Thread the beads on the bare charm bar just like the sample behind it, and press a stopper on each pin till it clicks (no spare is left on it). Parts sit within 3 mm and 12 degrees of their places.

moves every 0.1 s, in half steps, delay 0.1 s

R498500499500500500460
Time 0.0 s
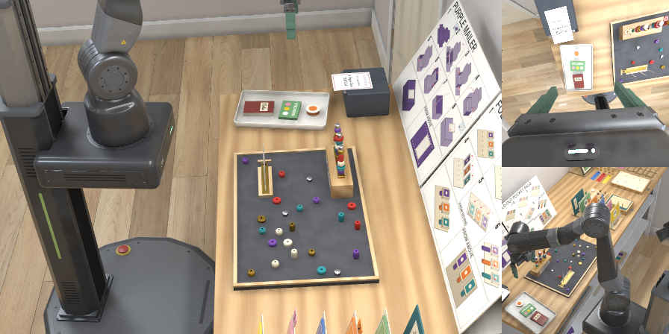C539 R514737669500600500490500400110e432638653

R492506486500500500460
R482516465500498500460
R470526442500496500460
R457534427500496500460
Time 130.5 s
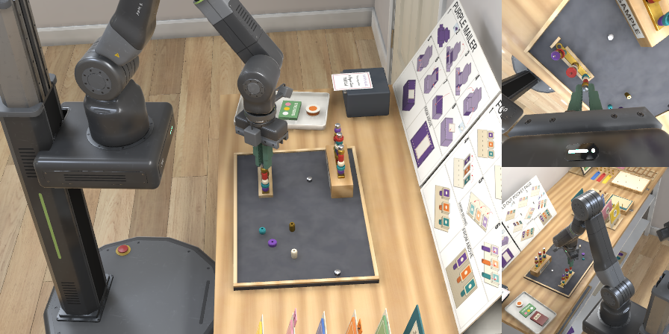C539 R493786599500600500581501441011e455647627

hold
hold
R501486502
R501466502
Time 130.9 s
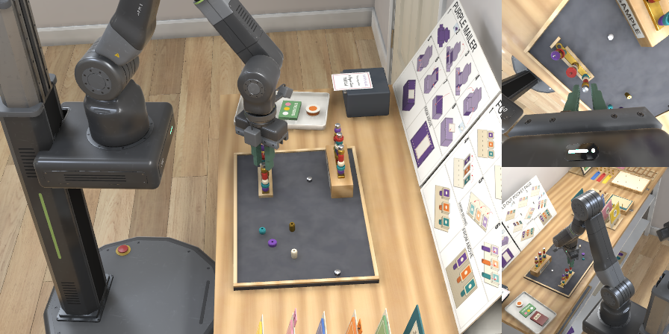C539 R492786599500600500581501441021e455648627

R512464505
R530484512
R550516517
R566544521
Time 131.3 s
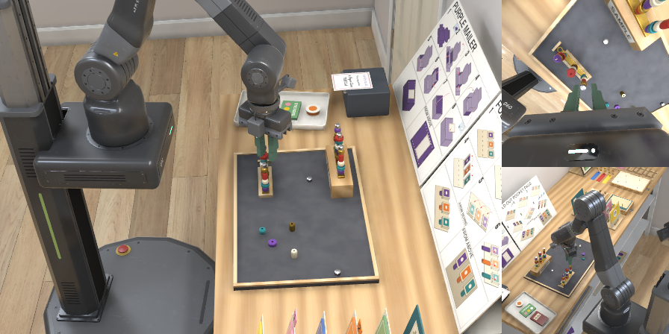C539 R496781600500600500581500441021e452646629

R573558524
R573560524499500498500
R562552520
R546540516
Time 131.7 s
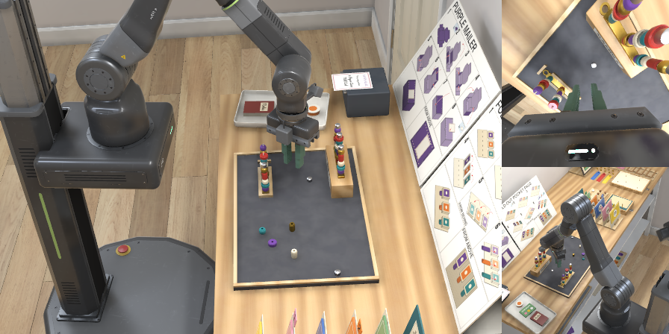C539 R512792605499600500581500442021e469655630

R527524509
hold
R501500502
R498498501
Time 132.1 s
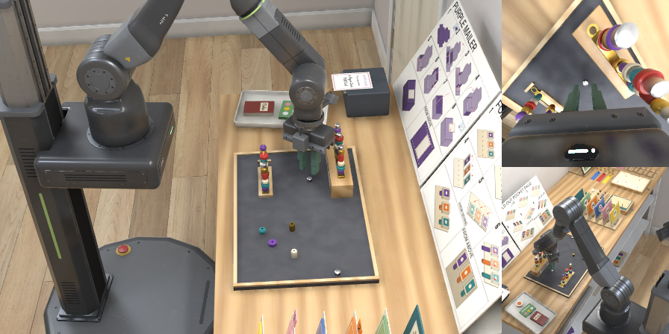C539 R519798607500600500581500441021e476661631

hold
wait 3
R498498499
hold
hold
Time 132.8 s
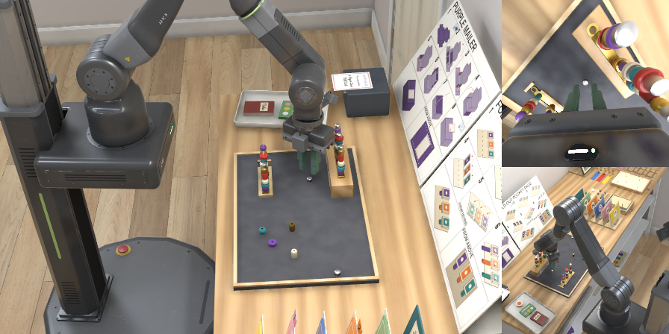C539 R519798607500600500581500441021e475661631

hold
R498518501
R500536500
R500534500
R498524501
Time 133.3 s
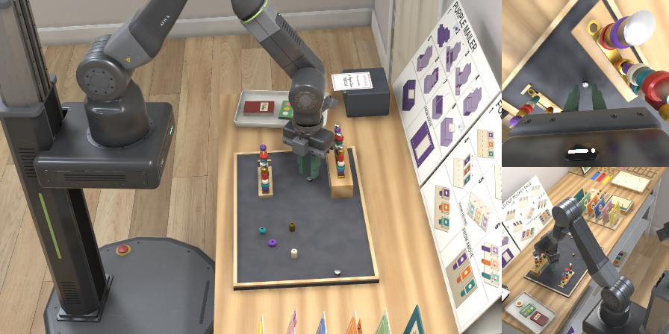C539 R519802607500600500581500441021e478663630

R496512501
hold
hold
R498498501500500500479
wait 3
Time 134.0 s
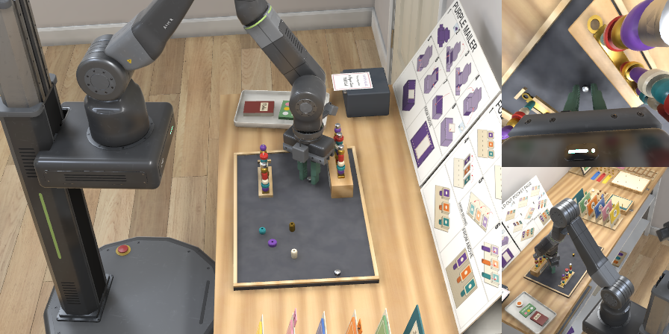C539 R519806607500600500581500441021e480666630

hold
hold
R500494500
R498476501
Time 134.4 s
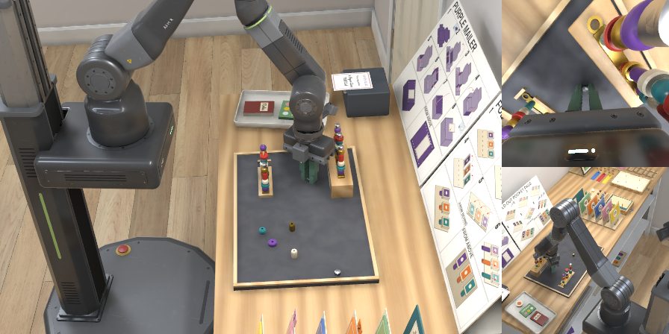C539 R519806607500600500581500441011e480666630

R492454502
R474436503
R455428504
R437434505
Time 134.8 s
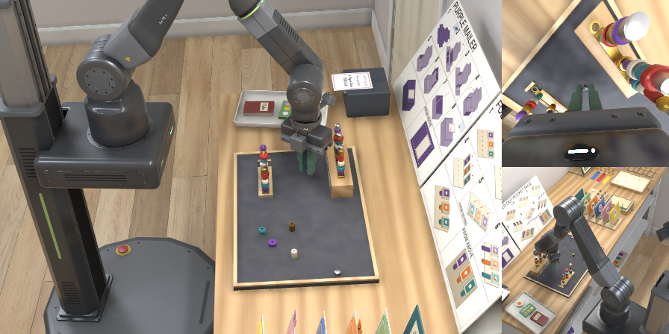C539 R516797607500600500581500441011e474659631

R427444506
R424452504
R429458505
R443468503
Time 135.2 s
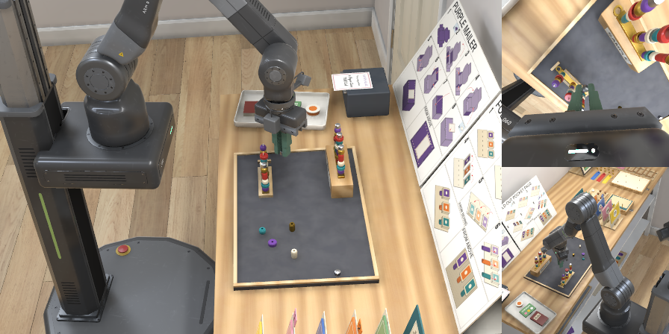C539 R501784608501600500581500441011e457648633

R459478503
R480488501
hold
R498500501
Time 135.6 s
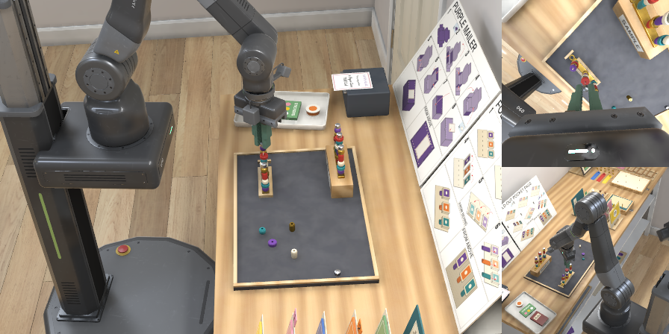C539 R492779609500600500581500441011e448643634

hold
R500502500
R500514500
R498528501
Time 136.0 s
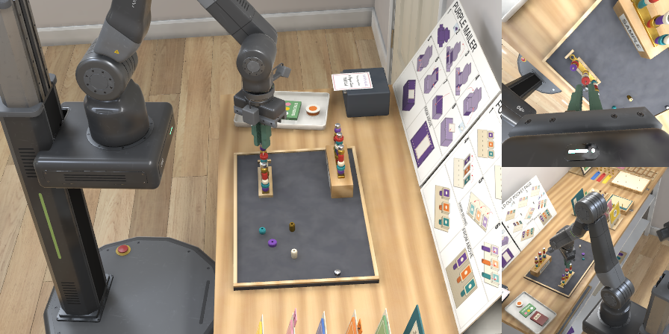C539 R492779608500600500581500441011e448643634

R498528501
R498520501
R498510501
hold
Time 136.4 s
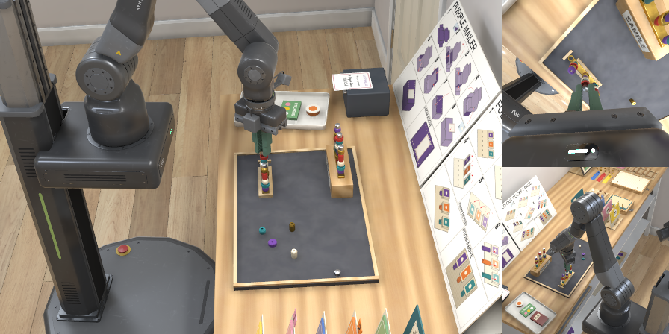C539 R492785608500600500581500441011e453646633

hold
R498500501500500500510
hold
hold
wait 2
